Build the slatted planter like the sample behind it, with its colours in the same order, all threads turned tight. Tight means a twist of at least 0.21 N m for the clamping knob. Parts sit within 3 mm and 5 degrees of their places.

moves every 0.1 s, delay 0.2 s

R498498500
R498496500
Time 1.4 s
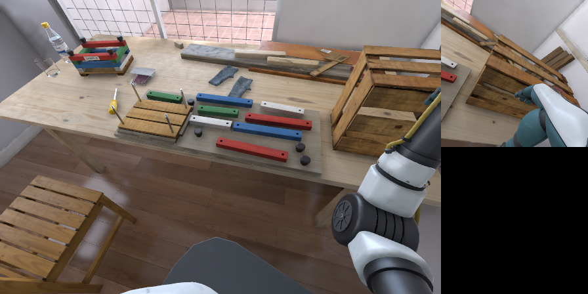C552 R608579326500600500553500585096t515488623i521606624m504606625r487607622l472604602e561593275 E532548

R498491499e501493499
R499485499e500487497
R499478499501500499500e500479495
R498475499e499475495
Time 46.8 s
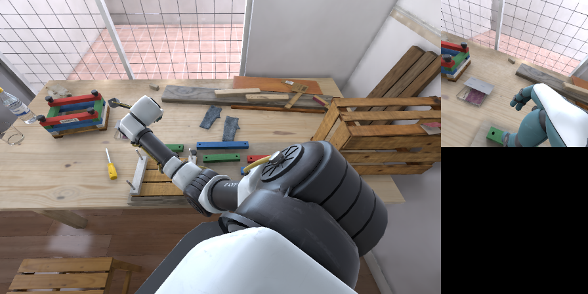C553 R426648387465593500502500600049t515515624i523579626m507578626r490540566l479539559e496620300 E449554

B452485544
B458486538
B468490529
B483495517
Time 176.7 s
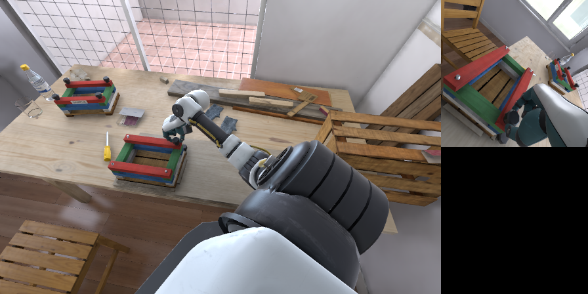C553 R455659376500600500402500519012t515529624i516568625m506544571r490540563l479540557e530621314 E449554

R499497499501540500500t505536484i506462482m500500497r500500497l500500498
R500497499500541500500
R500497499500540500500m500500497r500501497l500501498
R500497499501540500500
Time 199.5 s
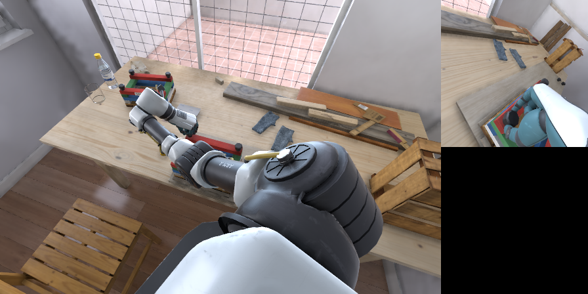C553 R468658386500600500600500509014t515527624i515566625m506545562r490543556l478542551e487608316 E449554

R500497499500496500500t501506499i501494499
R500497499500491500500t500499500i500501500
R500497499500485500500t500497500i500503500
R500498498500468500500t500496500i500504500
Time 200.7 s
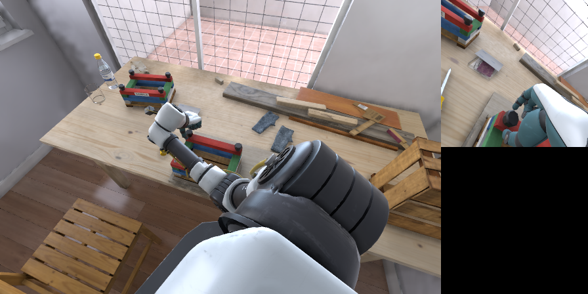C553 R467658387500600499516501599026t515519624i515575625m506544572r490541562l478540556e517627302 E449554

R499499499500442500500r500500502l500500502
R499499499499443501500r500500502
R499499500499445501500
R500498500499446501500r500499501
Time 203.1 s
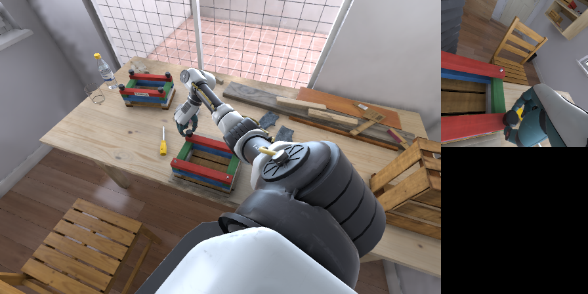C553 R467658387500600500418500443018t515524624i515570626m506543574r490540566l479540560e522606332 E449554

R501497497500551501500t504530489i504471488m500500497r500500497l501501497
R501497497500550501500t506530488i505470487m500500497r500500497
R500497497500550501500t507528490i504472489m500500497l501501498
R500497497500551500500t509525491i501473490m500500497r500500497l500500498
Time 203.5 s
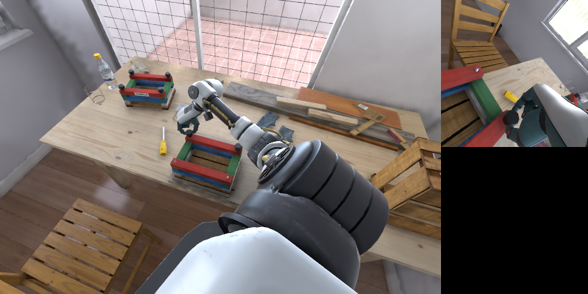C553 R467658387500600500400500504012t512528623i518567625m506544570r490540562l479540556e539614323 E449554

R500497498501553500500t509523492i502476491m500500497l500500498
R500497498501556500500t508519494i500479493m500500497r500501497l500500498
R500497497501558500500t508518495i499481494m500500497l500501498
R500497498500560499500t505516496i501482495m500501498r500501498
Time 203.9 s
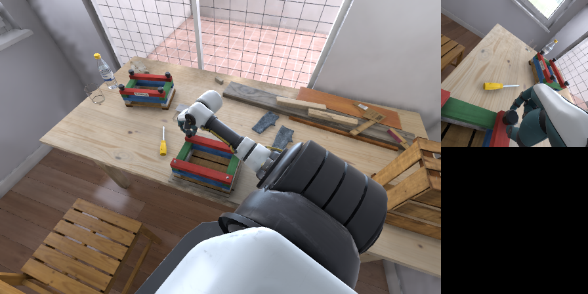C553 R467658387499600499426500568012t513528623i518567625m506544566r490540559l479541553e537622310 E449554

R500497498500561499500t503514496i502484496m500501498r500501499l500501499
R499498498500561499500t502513496i502486496m500501499r500501499
R499498499501561499500t501512497i502487497r500501499
R499498499500560499500t501513497i502486496r500501499
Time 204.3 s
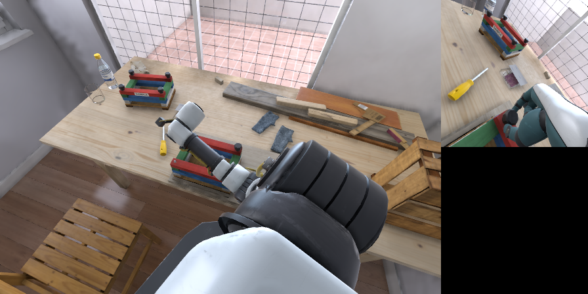C553 R468658386499600499498501600014t517527624i515567625m506545563r490541557l478542551e517627301 E449554

R499497499500561499500t502516495i503484495r499502499
R499498499500561499500i502485495
R499498499500561499500t503519495i502483495
R499497499500559499500t504523493i503481494
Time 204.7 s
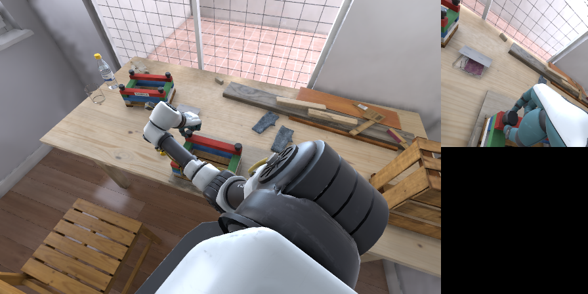C553 R467659387498600500571501570014t515526624i516566625m506545563r490543556l478542551e497620307 E449554

R500496499499543499500t505524493i504480494
Rt505523493
Rt505522494i502480494
R501497498500501500500t505520494i501481494
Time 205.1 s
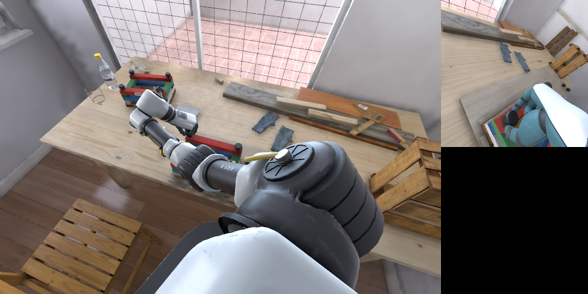C553 R467659386499600500599501511013t514527624i517566625m506545563r489543556l478542551e487608316 E449554

Rt505519495i501483495
Rt504517496i502485496
R500497499500499499500t502510498i501491498
R500497499500497500500t500502500i500498500
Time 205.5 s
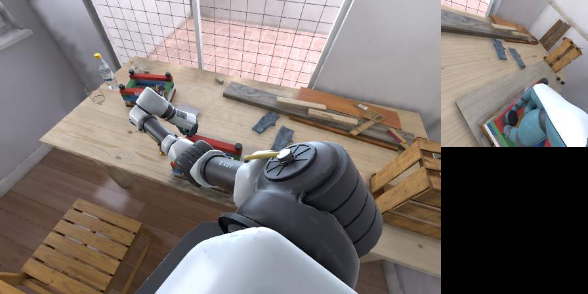C553 R468658386499600500600501509014t516526624i515566625m506545563r489543556l478542551e487608316 E449554

R500498499500494500500t499499500i500502500
R500498498500490500500t499497500i500503500
R500498498500481500500t500493499i501507499m500500502r500499501l500499501
R500499498500464500500i500507499m500499506l500500503
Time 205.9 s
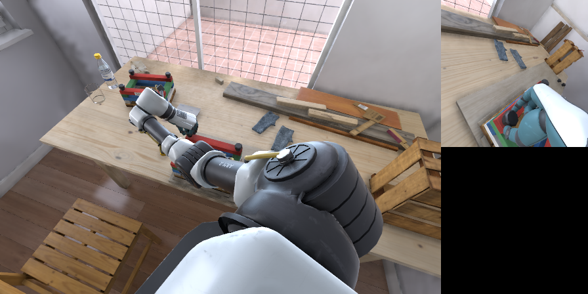C553 R467658387500600500599500515017t515524625i515568626m506545563r489543556l478542551e488609315 E449554

R500499499501449500500t500496500i500505500m500500506r500498506l500499504
R501499498501442500500t500499500m500500506r500499504l501497504
R501498499501441500500m500500505r500499506l501498504
R501498499500442500500m500499504r500499505l501499503
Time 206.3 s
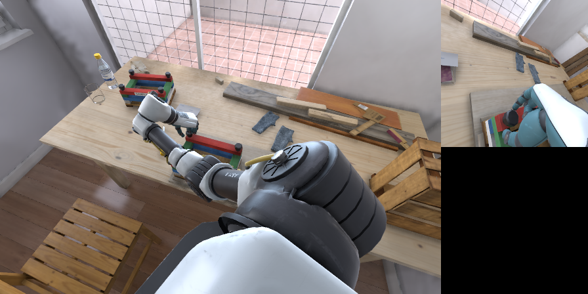C553 R467658386499600500578501562027t515518624i515575625m506544569r490541560l478541555e499621305 E449554

R500498499500441500500m500499503
R500498499500441500500l501500502
R500498499501441500500m500500501r500500501
R499498499500441501500
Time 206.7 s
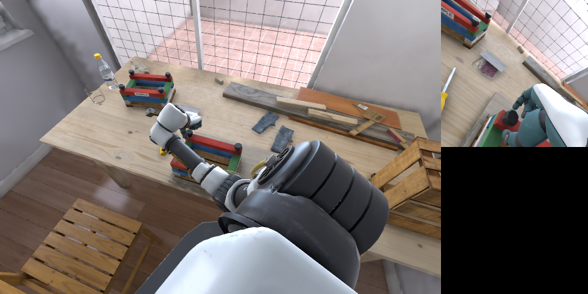C553 R467658387500600500510500599026t515518624i515575625m506543574r490540565l479539558e518627302 E449554

R499499499500442501500
R499499500500444501500
R500499500500445500500
R500498500499447500500
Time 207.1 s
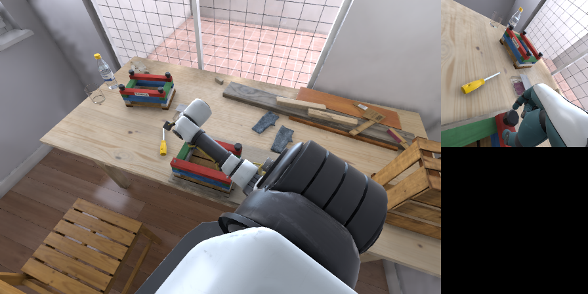C553 R467658387500600501436500577026t515518624i515575625m506543574r490540566l479539559e537622311 E449554

R500498500499448500500
R499498500499449500500
R499498500499449500500
R499498500499449500500
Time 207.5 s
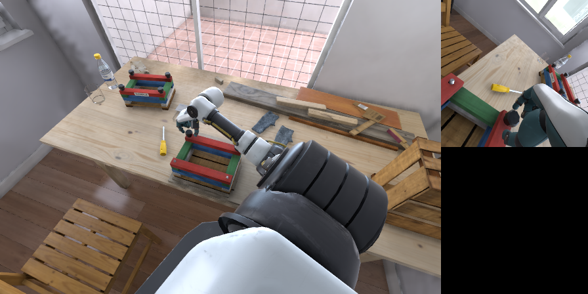C553 R467658387501600501401500515026t515518624i515575625m506543574r490540566l479539559e538613323 E449554

R500498500499449500500
R500497499499454500500
R499497498499471500500
R500497497500488500500
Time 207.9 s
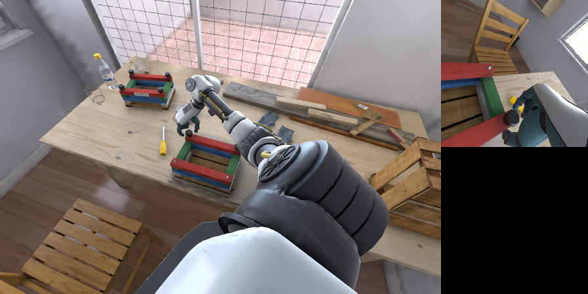C553 R467659387500600500414500449026t515518624i515575625m506543574r490540566l479539559e520606333 E449554

hold
hold
hold
hold
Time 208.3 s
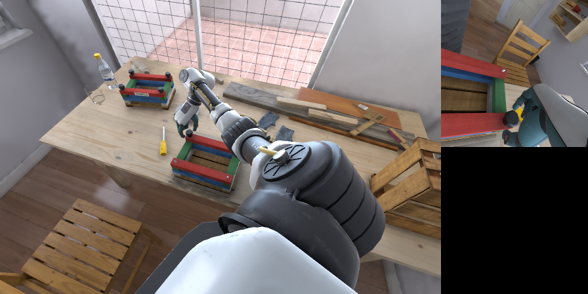C553 R467658387500600500424500435026t515518624i515575625m506543574r490540566l479539559e517604334 E449554

R499498499500501500500t500508500i500492500
R499498499500503500500t500504500i500495500
R500498499500506500500t501516497i502484496m500500498r500500498l500500498
R501498499500511500500t500503500i500495500m500501500r500500501l500500501
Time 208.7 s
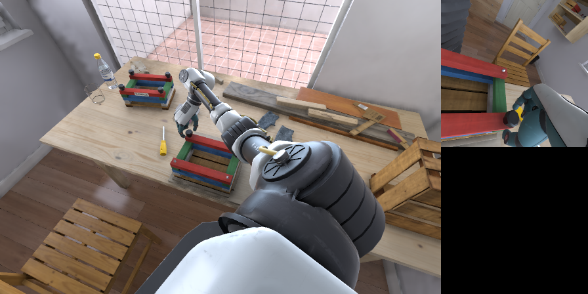C553 R467658387500600500424500435020t515522624i515572626m506543574r490540566l479539560e517604334 E449554

R502499499500527500500t499498500i499501500m500500501r500500501l500500501
R502499499501543500500t501512498i501487497m500500499r500500499l500500499
R501499497500551500500t503526491i504472489m500500497r500500497
R501498497500551501500t504532487i506466485l501500497
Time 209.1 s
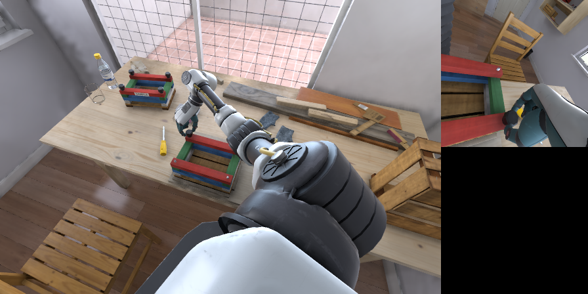C553 R467658387500600500410500457016t515525624i515569625m506544574r490540566l479539560e528609330 E449554

R500498498500551501500t504529489i506468487m500500497r500500497l501501497
R500497498501550501500i506469488m500500497r500500497
R500497497501551500500t503525491i505471489m500500497r500500497l501501498
R500497497500553500500t503522492i505474491m500500497r500500497l500500498
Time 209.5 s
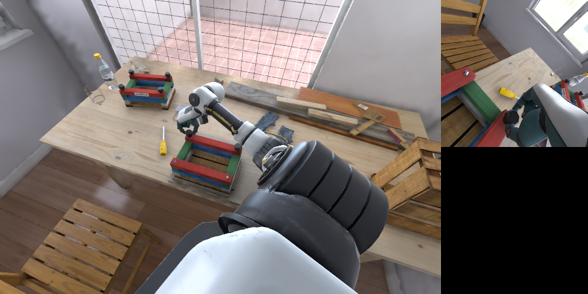C553 R467659387500600499403500524012t515529623i515567625m507544570r490540562l479540556e541616319 E449554

R500497498500556500500t502517495i503479494m500500497l500500498
R500498498500558500500t503515496i499481494m500500497r500501497l500500498
R500498498501560499500i500482494m500500497l500501498
R500498498501561499500t503513496i501484495r500501498
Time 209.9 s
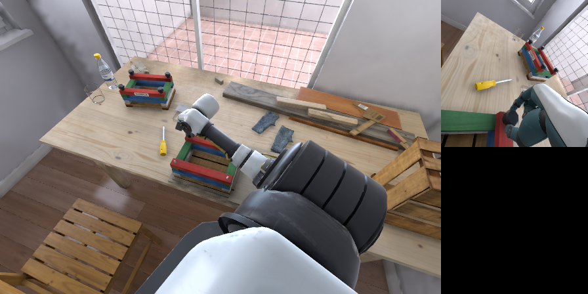C553 R467658387499600499443500582012t514528624i517567626m507544566r490540559l479540553e532625307 E449554

R499498498500560499500t502512497i502485496m500501498r500501499l500501499
R499498498500561499500t502513497r500501499l500501499
R499498498500561499500t502515496i503483495r500501499
R499498498500561499500t502516496i502483495r500501499
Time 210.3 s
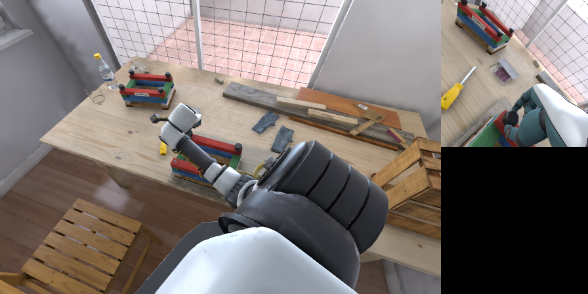C553 R467659387499600499520501598014t515527624i515567625m507544563r490541557l478541552e511626302 E449554

R499498499500560499500
R499498499500560499500
R499497499499558499500
R499497498499540499500
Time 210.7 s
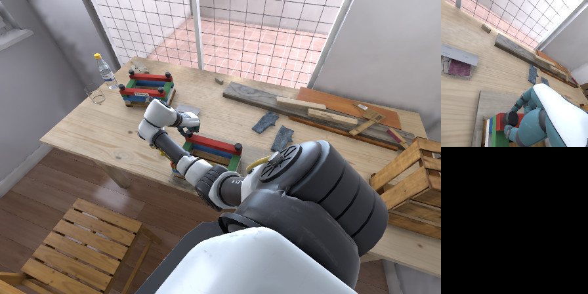C553 R467659387499600500585501553014t514527624i515566625m507545563r490542556l478542551e493616310 E449554

R500497498500519499500
hold
R500497498500501500500t503514496i502485496r499501500
hold
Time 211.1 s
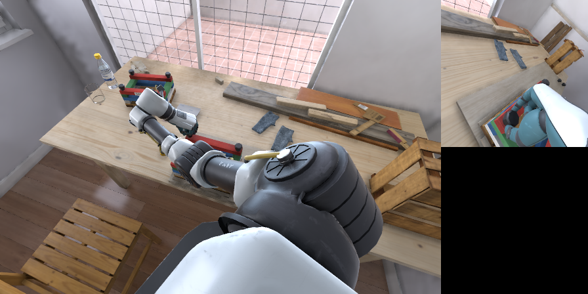C553 R467659386500600500599500510014t514527624i515567625m507545563r490542556l478542551e487608316 E449554

hold
R500497499500498500500t501508498i501492498
R500497499500495500500t500501500i500499500
R500498499500491500500t500498500i500502500
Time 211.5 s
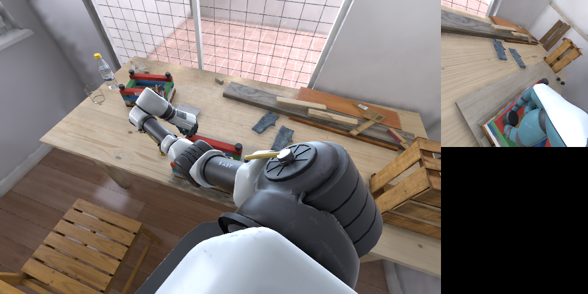C553 R467659386500600500600500510014t515527624i515567625m507545563r490543556l478542551e486608316 E449554

R500498499500485500500t500496500i500504500
R500498498500469500500t500493500i500507500m500499502r500499501l500499501
R500498498500454500500m500499506r501498505l501498503
R501499498500445500500m500498507r500499504l501498506
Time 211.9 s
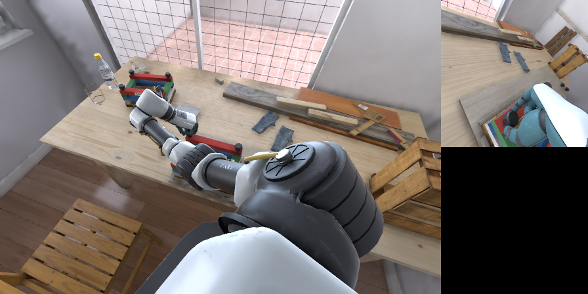C553 R467658387500600500597501526019t515524624i515570625m507545563r490543556l478542551e490613312 E449554

R501498499501442500500m500499507r500497504l500500504
R501498499501442500500m500500505r500499505l500500502
R500499499501442500500m500501504r500499505l500500502
R500499500500442500500
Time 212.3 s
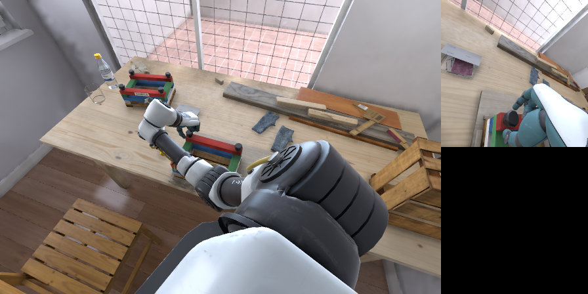C553 R467658387500600500554501584025t515519624i515575626m507543571r490540561l478540556e506625303 E449554

R500499499500441500500
R499498499500441500500l501500501
R499498499500442501500
R499498500500443501500
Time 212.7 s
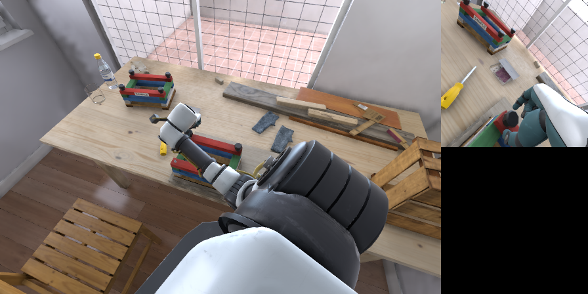C553 R467659387500600500478500598026t515519624i515575626m507544574r490540566l478540558e526627304 E449554

R500499500500444501500l500499501
R500499499499447500500
R500498500499449500500
R499498500499449500500
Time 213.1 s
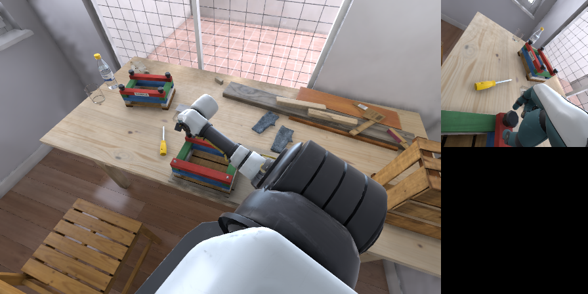C553 R467659387500600501416500555026t515519624i515576626m507544574r490540566l479539559e540619316 E449554

R499498500499449501500
R500498500499449500500
R500498500499448500500
R499497499499452500500
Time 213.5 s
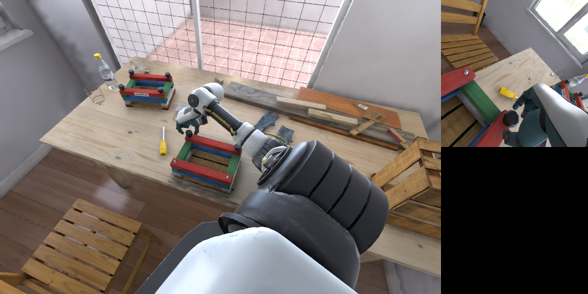C553 R467659387500600501401500490026t515519624i515576626m507544574r490540566l478539559e533611327 E449554

R499497498499469500500
R500497498500487500500
hold
hold
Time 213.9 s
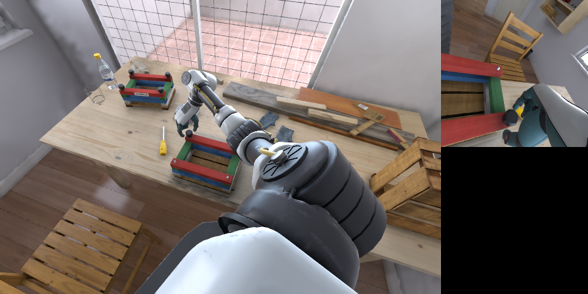C553 R467659387500600500420500440026t515519624i515576626m507544574r490540566l478539559e518605333 E449554

hold
hold
R499498498500501500500t500507500i500494500
R499498498500503500500t500510500
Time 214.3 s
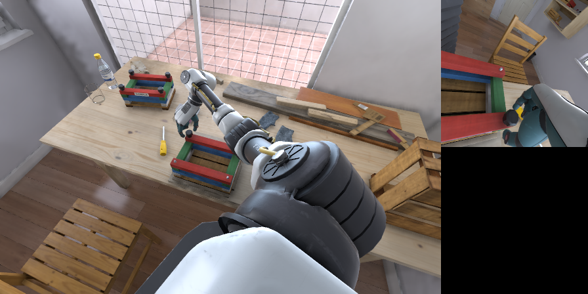C553 R467658387500600500420500440026t515519624i515576626m507544574r490540566l478539559e518605333 E449554

R501498498500506500500t500504500i500494500
R501498498500511500500i500494500
R501499498500527500500t501507498i501491498m500500499r500500499
R501499498500543500500t502516496i503484495m500500497r500500497l501501497
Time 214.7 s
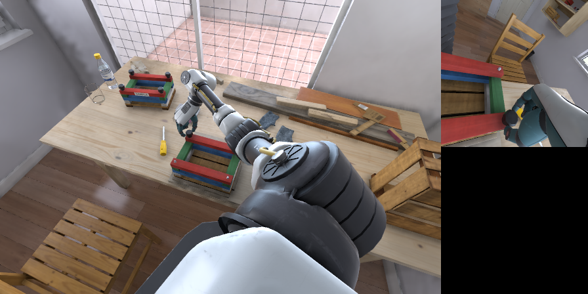C553 R467658387500600500417500444017t515525624i515570626m507544574r490540566l478539559e521606332 E449554

R502498497500551500500t502513497i502488496
R502498497501552500500t502514497i502486496m500500497r500500497
R501498497501551501500t504516496i502483495m500500497r500500497l501500498
R500498497501551501500t504517495i503480494m500500497l500500498
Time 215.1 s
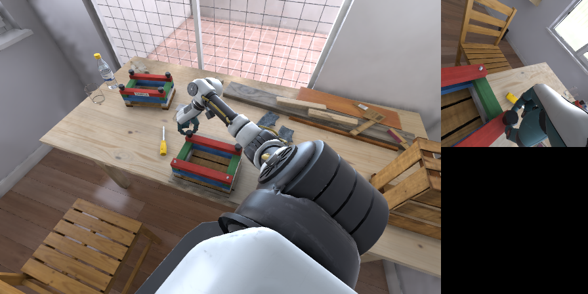C553 R467659387500600500400500496013t513527624i516567625m507544571r490540563l479540557e538613324 E449554

R500498497500551501500t504520494i503477492m500500497r500500497l500500498
R500497497500553500500t505522493i503475491m500500497r500501497l500500498
R500497497500555500500t505520494i503477492m500500497l500501498
R500497498501557499500t505519494i504478493m500500497r500501498l500501498
